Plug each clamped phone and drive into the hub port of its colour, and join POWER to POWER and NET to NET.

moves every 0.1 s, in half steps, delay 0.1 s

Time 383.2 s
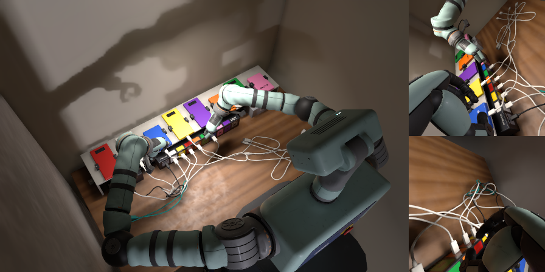C557 R516788437483598512444500417010t515523591i514556592m505536561e604743435 L467757394494600506435501424009t515476590i514445592m505464562e451723303

R619530535503472507500
R617530534501472506500
R608530533503470507500
R592532529503470507500
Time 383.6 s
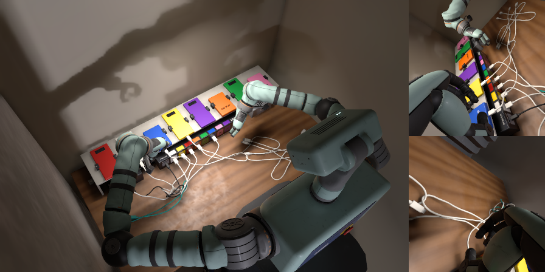C557 R542794445476597510463500407010t515523591i514556592m505536562e625746436 L467757394494600506435501424009t515476590i514445592m505464562e451723303

R560528519501476506500
R530522509499484504500
R513514502501490503500
hold
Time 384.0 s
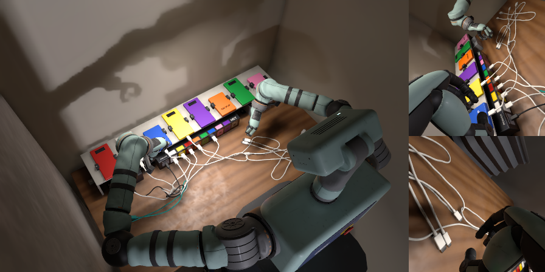C557 R555800449470595506480500402010t515523591i514556592m505536562e632747435 L467757394494600506435501424009t515476590i514445592m505464562e451723303

hold
R522530489501508498500t499503500i500497500
R542558480501516498500t499503499i500497499
R546566478500516500500t500509496i501492496m500500498
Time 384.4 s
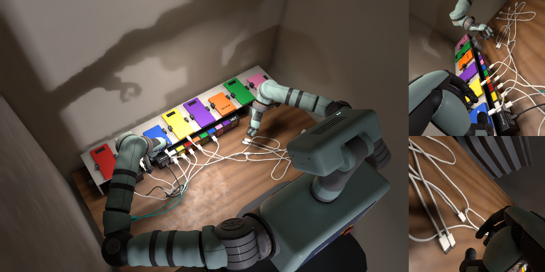C557 R557803448470595507479501402009t515524591i514555592m505536562e634749434 L467758394494600506435501424009t515476590i514445592m505464562e451723304

R540562481499514502500t500500499i500499499m499500500
R522548489t501505498i501494498m500500499
R508532496t500497502i499502502m500500501
R501520498t500501500i500498500
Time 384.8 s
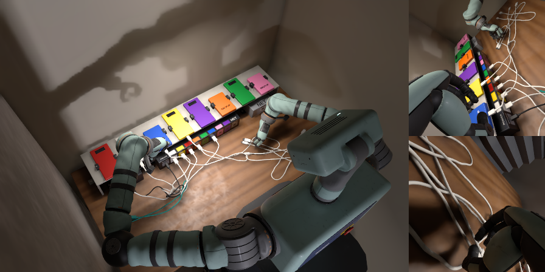C557 R565816445470595509470500405003t515528589i515551590m505536562e642755427 L467757394494600506435501424009t515476590i514445592m505464562e451723304

R501512498t500498502i499503502
R501506498
hold
Rt500499500i500502501
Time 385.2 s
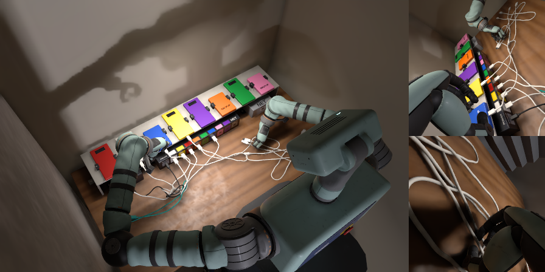C557 R565819445470595509470500405003t515528590i515551591m505536562e641756427 L467757394494600506435501424009t515476590i514445592m505464562e451723304

hold
Rt500499500
Rt500501500
Rt500505500i500496500
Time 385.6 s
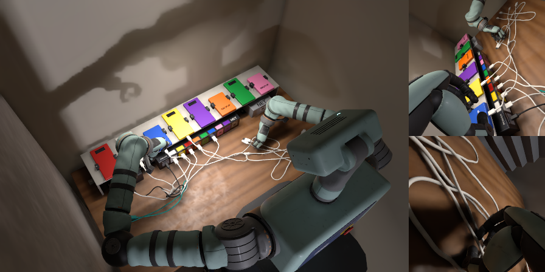C557 R565818445470595509470500405004t515527590i515552591m505536562e641756427 L467757394494600506435501424009t515476590i514445592m505464562e451723304

hold
Ri500495500
Rt500503500i501495500
Ri501495500
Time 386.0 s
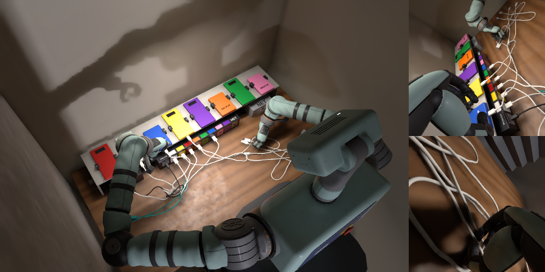C557 R565818445470595509470500405000t515531590i515549592m505536562e641756427 L467757394494600506435501424009t515476590i514445592m505464562e451723304

Rt500503500i501495500
Rt500503500i501495500
Rt500504500i501495499
Rt500502498i500497498
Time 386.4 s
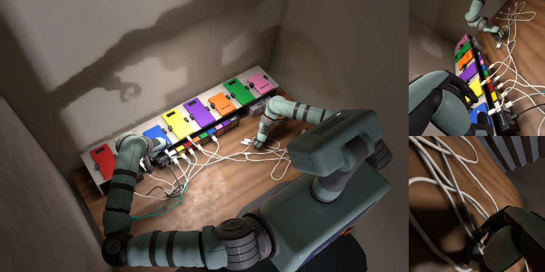C557 R565818444470595509470500405000t515532591i516546592m505536562e641756427 L467757394494600506435501424009t515476590i514445592m505464562e451723304

Rt501506496i501493496m500500498
Rt501510494i501490494m500500497
Rt501511494i502490494
R503500502501504498500i501490494m500500497
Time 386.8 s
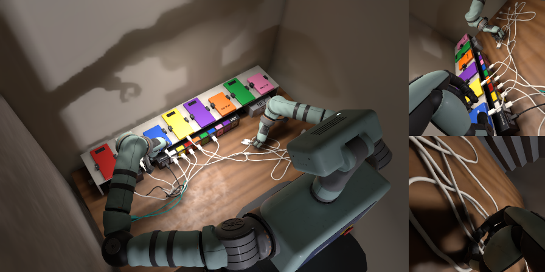C557 R565818445470595509470500405000t515533591i517545592m505536561e641756427 L467758394494600506435501424009t515476590i514445592m505464562e451723304

R504494508500506500500m500500497
R508492517500510500500t501508495i502492495
R510496528500518500500t500506497i501494497m500500497
R509504526500518500500t500505498i501495498
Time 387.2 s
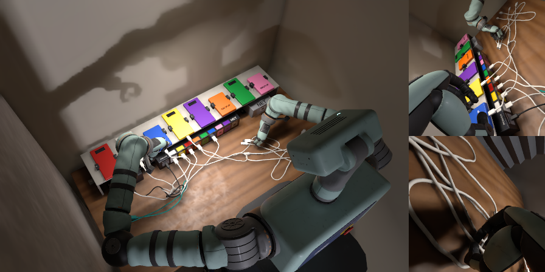C557 R566817447471595511465500406000t515533590i516545592m505537557e642755427 L467757394494600506435501424009t515476590i514445592m505464562e451723304

R506508516502512501500m500500497
R504508508
Rm500501498
Ri501494497
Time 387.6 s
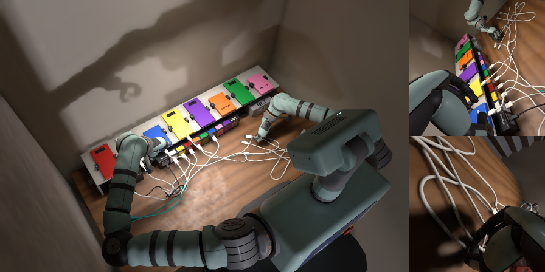C557 R567818451472595514457500410000t515533591i516545592m505537554e643755427 L467757394494600506435501424009t515476590i514445592m505464562e451723304

Rt500506496i501493496
Rt500505497i501494497
Rt500504498i501496498m500500501
Rt500500499i500501499m500501503
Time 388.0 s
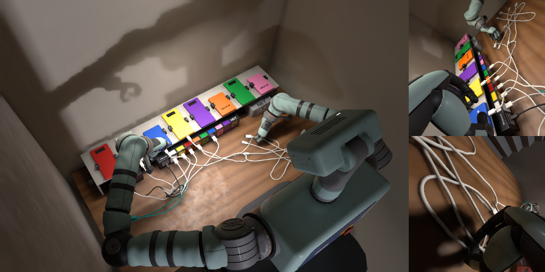C557 R568818451472595514457500410000t515533591i516545592m505538553e643755427 L467757394494600506435501424009t515476590i514445592m505464562e451723304

Rt500495500i499506500m500499507
Rt500494500i499507500m500500506
Rt500493500i499507500m500500503
Ri499503500m500500502
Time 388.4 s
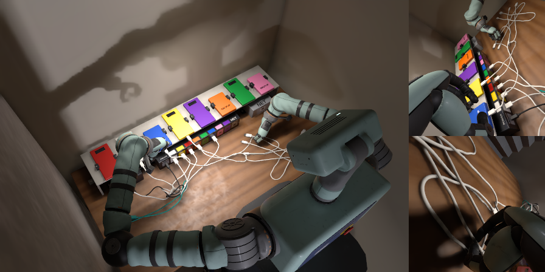C557 R568818451472595514457500410000t515530590i515549592m505537559e643755427 L467757394494600506435501424009t515476590i514445592m505464562e451723304

Rt500496501i500501500m500500502
Rt500497501
R500500500
R500498500m500500501
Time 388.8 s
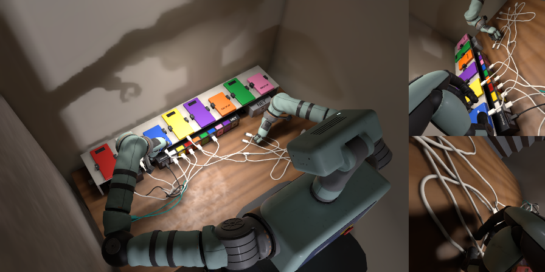C557 R568818451472595514457500410006t514526590i515553592m506537561e643755427 L467757394494600506435501424009t515476590i514445592m505464562e451723304

R501488498t501500500e506488509
R500472500t500502500
R499450504
R499430509
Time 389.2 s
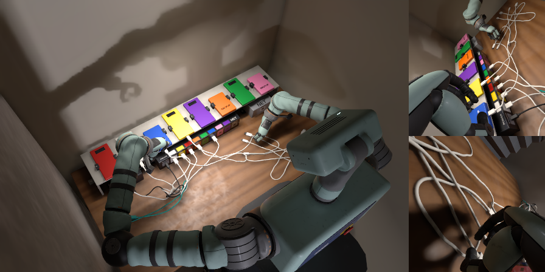C557 R567815451472595514457501410007t515525591i515553592m506537562e644753428 L467758394494600506435501424009t515476590i514445592m505464562e451723304

R498434511
R497456508
R499478504
R500494500
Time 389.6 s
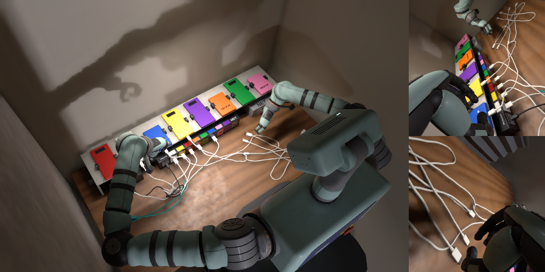C557 R567801454472595514457501410006t515526591i515553592m506537562e646747432 L467757394494600506435501424009t515476590i514445592m505464562e451723304

R500500500
hold
Rt500499500i500501500
R492500494t500497500i500503500
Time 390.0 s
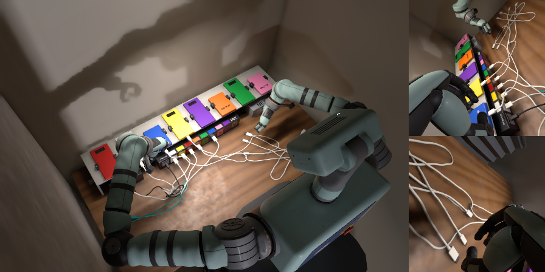C557 R567800454472595514457500410006t515526591i515553592m506537562e646746432 L467757394494600506435501424009t515476590i514445592m505464562e451723304

R478496490500498500500
R459492482
R440490474500498500500
R447498478500498500500
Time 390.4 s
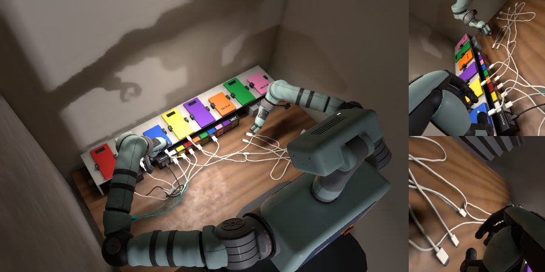C557 R560799451472595513458500409010t514524591i515555592m506537562e643747433 L467757394494600506435500424009t515476590i514445592m505464562e451723304

R470512487500498500500
R490512493
R499506497
hold
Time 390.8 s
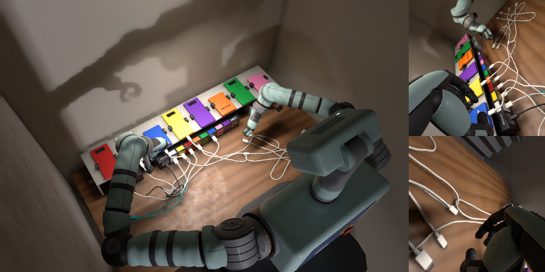C557 R553800449472595513459500409010t514523591i515555592m506537562e636748433 L467757394494600506435501424009t515476590i514445592m505464562e451723304

R501502498
hold
R502520494
R503548488498502499500
R506564485499502497500
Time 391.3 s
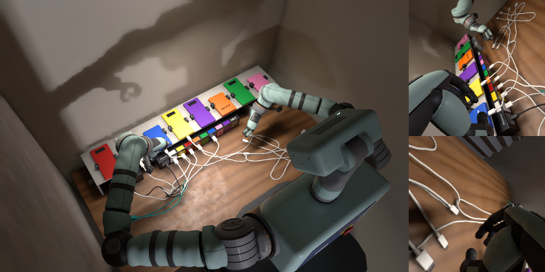C557 R553802448472595513459500409010t514523591i515555592m506537562e636749433 L467757394494600506435501424009t515476590i514445592m505464562e451723304

R506566485499502497500
R503554488
R502538494
R502524497
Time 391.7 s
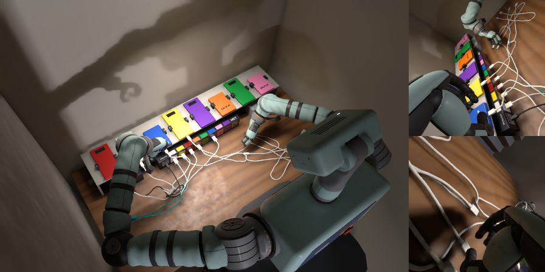C557 R554815445474596512458500409010t514523591i515555592m506537562e634755429 L467757394494600506435501424009t515476590i514445592m505464562e451723304

R501514498
R501508498
hold
R502506501
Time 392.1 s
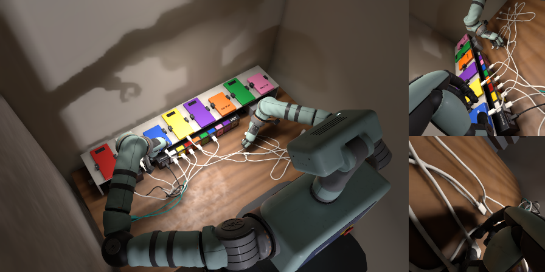C557 R554818445474596513458500409010t514523590i515555592m506537562e633757428 L467757394494600506435501424009t515476590i514445592m505464562e451723304

hold
hold
Rt501500500i500499500
Rt501505500i500495500
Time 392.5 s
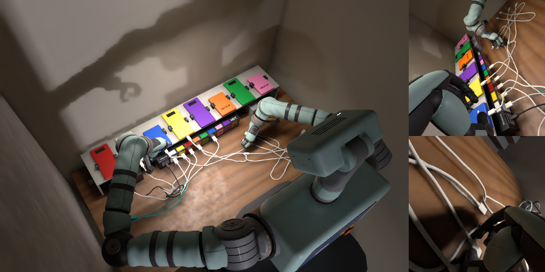C557 R554818445474596513458501409010t514524590i515555592m506537562e633757428 L467757394494600506435501424009t515476590i514445592m505464562e451723304

hold
Ri501495500
Ri501495500
Rt500497500i500499499
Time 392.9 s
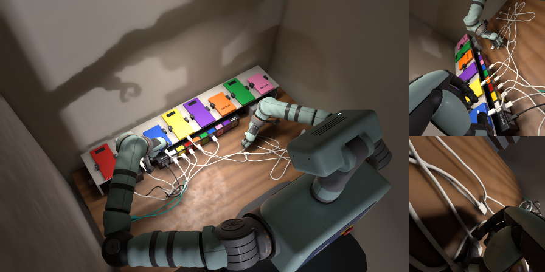C557 R554818445474596513458501409003t514528590i515551592m506537562e633757428 L467757394494600506435501424009t515476590i514445592m505464562e451723304

Rt501502498i501495497m500499499
Rt501508495i501491495m500500497
Rt502511494i502489494
R501500498t502510495m500500497
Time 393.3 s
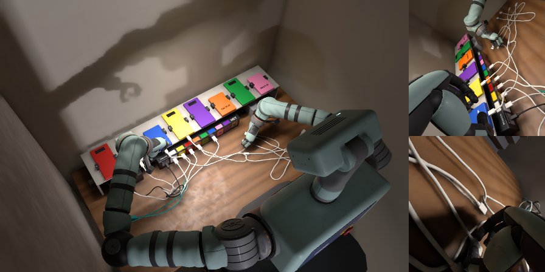C557 R554819445474596513458500409002t514528589i515549591m506537561e633757428 L467757394494600506435501424009t515476590i514445592m505464562e451723304

R501494498t502512495i502488494m500500497
R502484501t502510496i502490495
R502472501t501506498i500493497m500500497
R501474498t501504498
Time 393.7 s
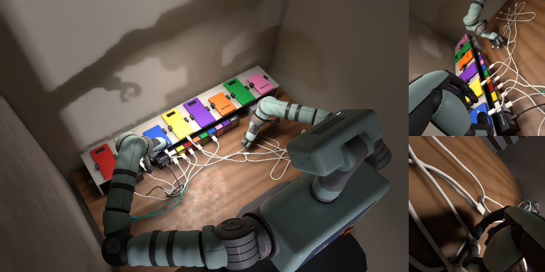C557 R554817445474596513458500409002t515528590i519549592m506537557e634756428 L467757394494600506435501424009t515476590i514445592m505464562e451723304

Rm500500498
Rm500500498
Ri501494497m500500498
hold
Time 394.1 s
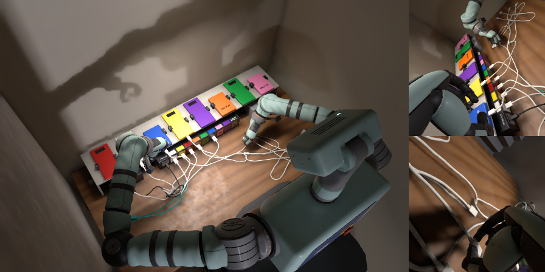C557 R554813445474596513458500409003t515527590i516548592m506537555e635755429 L467757394494600506435501424009t515476590i514445592m505464562e451723304

hold
hold
hold
R501512498502502501500
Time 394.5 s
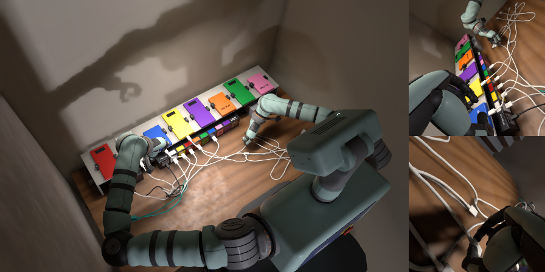C557 R554813445474596512458500409003t515527590i516548592m506537553e635755429 L467757394494600506435501424009t515476590i514445592m505464562e451723304

R501522498501502503500
R501524498501500503500
R501520498
R501514498
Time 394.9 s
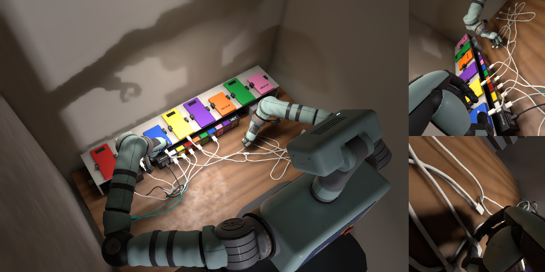C557 R554818445472595513457500410003t515527590i516548592m506537553e634757428 L467757394494600506435501424009t515476590i514445592m505464562e451723304

R501506498
hold
Rt501508497i501493496m500501499
Rt501509497i501491496
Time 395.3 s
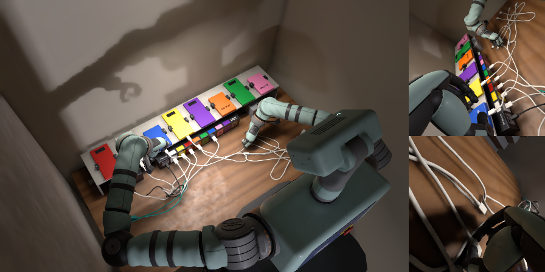C557 R554818445472595513457500410003t515527590i516548592m506537553e634757427 L467757394494600506435501424009t515476590i514445592m505464562e451723304

Rt501510496i501491495
Rt501506498i501495497m500500502
R502502501t500501499i500502499m500498506
Rt500497500i499507500m500500507
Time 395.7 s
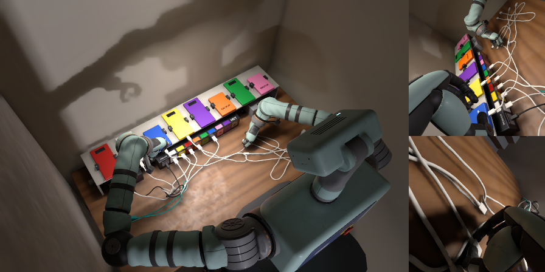C557 R554818445472595513457500410003t514527590i515548592m506538553e634757427 L467757394494600506435501424009t515476590i514445592m505464562e451723304

Rt500496500i499507500m500499508
Rt500495501i499506500
Rt500498500
Rt500499500
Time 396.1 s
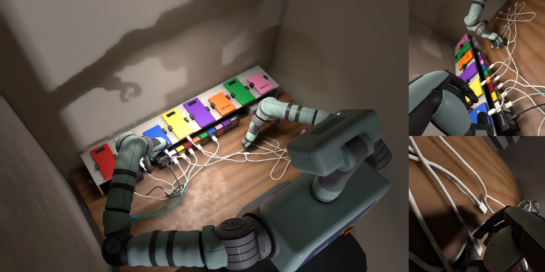C557 R554818446472595513457500410010t514523590i514556591m506536562e634757427 L467757394494600506435501424009t515476590i514445592m505464562e451723304

Ri500500501
R501498498i500499500
R502492501
R502474501
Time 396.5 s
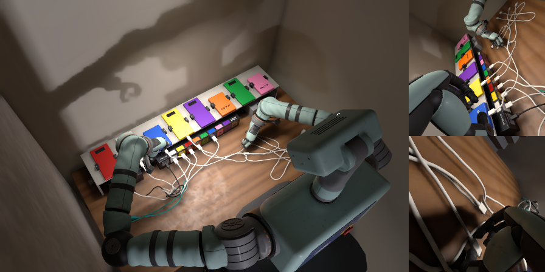C557 R554818446472595513457500410010t514523590i514556592m506536562e634757427 L467757394494600506435501424009t515476590i514445592m505464562e451723304

R501454503
R498440506
R496434509
R495446507
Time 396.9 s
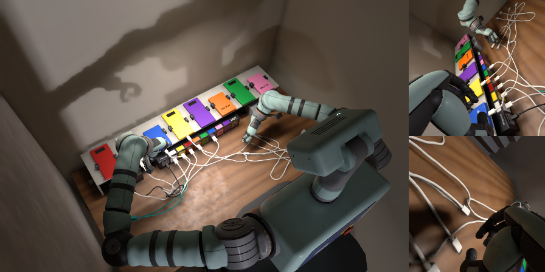C557 R554807447472595513457500410010t514523590i514556591m506536562e636753430 L467757394494600506435501424009t515476590i514445592m505464562e451723304

R497466505
R499486502
hold
hold
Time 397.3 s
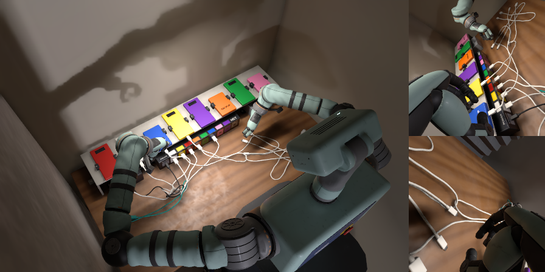C557 R553800448472595513457500410010t514523590i514556591m506536562e637749433 L467757394494600506435501424009t515476590i514445592m505464562e451723304

R505530493497498493500t500499500i500501500
R507558490495494487500
R505566489495494487500
R504562491495496489500
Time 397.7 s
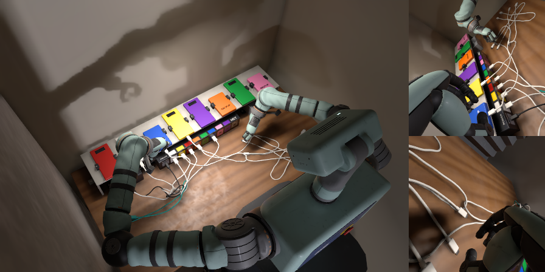C557 R554808447478597510460500409011t514523590i514556591m506536562e634751432 L467757394494600506435501424009t515476590i514445592m505464562e451723304

R505548493497498493500
R503532495501500496500
R502520497501500498500
R501512498
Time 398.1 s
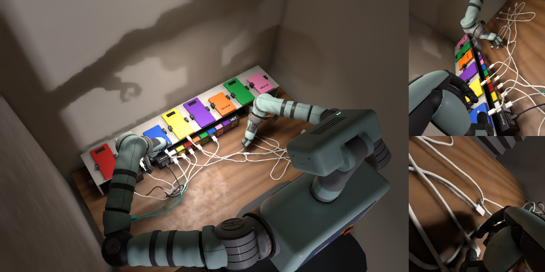C557 R555818445483598508461500408011t514522590i514557591m506536562e629754430 L467757394494600506435501424009t515476590i514445592m505464562e451723304

hold
hold
hold
Rt500504500i500495500
hold
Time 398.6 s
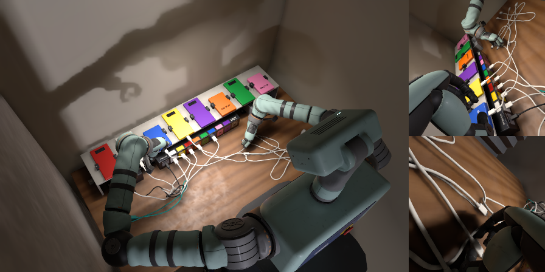C557 R555819445483598508461500408011t514522590i514556591m506536562e628755430 L467757394494600506435501424009t515476590i514445592m505464562e451723304

Rt500504500
Ri500495500
Rt500502500i500495500
hold
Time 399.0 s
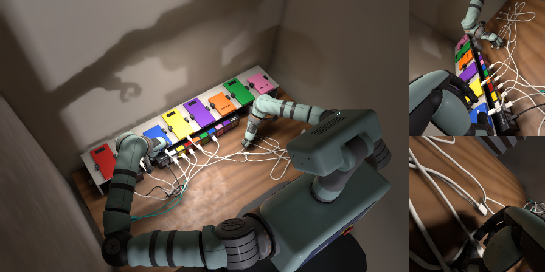C557 R555818445483598508461500408004t514527590i515551592m506536562e628755430 L467757394494600506435501424009t515476590i514445592m505464562e451723304

Rt500499500i500498499
Rt501505497i501494496m500500498
Rt501510495i502490494m500500497
Rt501512494i502490494
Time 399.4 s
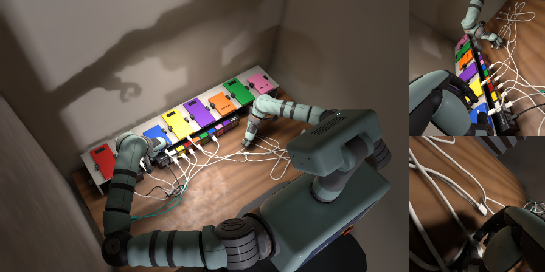C557 R555818445483598508461500408003t515527590i515548591m506536561e628755430 L467757394494600506435501424009t515476590i514445592m505464562e451723304

R500500500t502512494i503488493m500500497
R500496500m500500497
R501488498t502513494i503487493
R503476499m500500497
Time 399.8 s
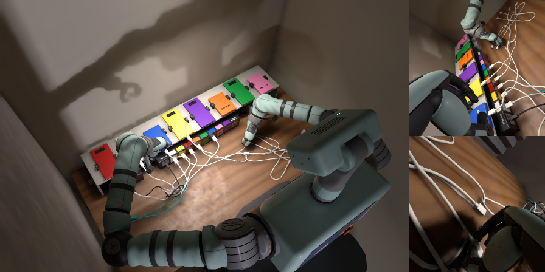C557 R555818445483598508461500408002t515527590i515548591m506536558e628755430 L467757394494600506435501424009t515476590i514445592m505464562e451723304

R503476499
R501488498
Rm500500498
hold
